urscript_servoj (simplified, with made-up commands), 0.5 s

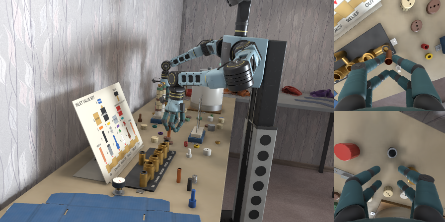R joints 81 86 -109 80 -85 62 -102, 380 -568 875, 0 0 -100, 10 -100 0, 36, tips 19 -26 131, 19 26 131, -19 26 131, -19 -26 131. L joints 57 72 -78 127 -111 80 -79, 366 258 920, 2 0 -100, -70 -71 -2, 9, tips 19 11 131, 19 -14 131, -19 -6 128, -19 6 128. Torso joints 767. Base. Camera 467 1597 1348, -5 -97 -25, -100 3 7
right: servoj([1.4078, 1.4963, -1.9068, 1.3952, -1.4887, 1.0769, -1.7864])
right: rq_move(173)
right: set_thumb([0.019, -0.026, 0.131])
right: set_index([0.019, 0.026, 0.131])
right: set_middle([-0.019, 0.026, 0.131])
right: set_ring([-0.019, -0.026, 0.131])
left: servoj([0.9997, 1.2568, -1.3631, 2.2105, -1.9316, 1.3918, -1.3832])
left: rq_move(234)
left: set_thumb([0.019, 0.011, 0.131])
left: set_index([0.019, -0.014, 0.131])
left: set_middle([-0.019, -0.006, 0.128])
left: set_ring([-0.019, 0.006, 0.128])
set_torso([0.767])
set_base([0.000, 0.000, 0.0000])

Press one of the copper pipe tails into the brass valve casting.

right: servoj([1.4079, 1.4970, -1.9063, 1.3982, -1.4903, 1.0771, -1.7838])
right: set_thumb([0.019, -0.027, 0.130])
right: set_index([0.019, 0.025, 0.131])
right: set_middle([-0.019, 0.025, 0.131])
right: set_ring([-0.019, -0.025, 0.131])
left: servoj([0.9956, 1.2524, -1.3654, 2.1921, -1.9348, 1.3832, -1.3951])
left: rq_move(255)
left: set_thumb([0.019, 0.001, 0.126])
left: set_index([0.019, 0.003, 0.123])
left: set_middle([-0.019, 0.002, 0.124])
left: set_ring([-0.019, -0.003, 0.124])
set_base([0.000, 0.000, 0.0001])
